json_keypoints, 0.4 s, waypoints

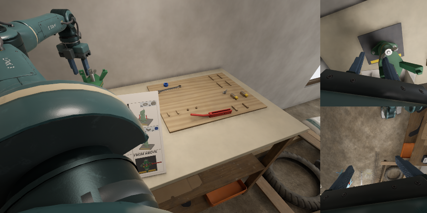R 357 -383 368, 0 0 -100, 0 100 0, 110. L 163 781 229, 0 0 -100, 71 -70 0, 47. Base. Head 54 40. Camera 79 68 557, 45 62 -64, 81 -58 0
{"right": {"points": [357.2, -382.8, 487.8, 357.1, -447.7, 367.7, 357.0, -317.7, 367.8]}, "left": {"points": [163.1, 781.4, 349.1, 186.5, 758.0, 229.0, 139.2, 805.0, 229.2]}, "base": [0.0, 0.0, 0.000], "head": [0.949, 0.700]}

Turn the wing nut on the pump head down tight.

{"right": {"points": [356.5, -382.2, 488.1, 356.6, -447.2, 368.1, 356.5, -317.2, 368.1]}, "left": {"points": [172.7, 811.7, 351.3, 195.8, 789.5, 231.0, 148.7, 836.2, 231.6]}, "base": [0.2, 0.0, 0.000], "head": [0.947, 0.700]}
